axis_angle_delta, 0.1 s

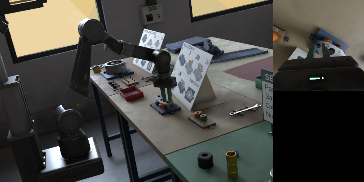R 569 24 69, -1 0 -100, -66 75 0, 22. Base. Camera 116 -1507 697, 18 93 -33, 95 -25 -17

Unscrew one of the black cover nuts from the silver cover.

position: 0.0 0.0 -0.1; rotation: -0.02 0.03 -1.00 1.2
base: 0.0 0.0 0.0
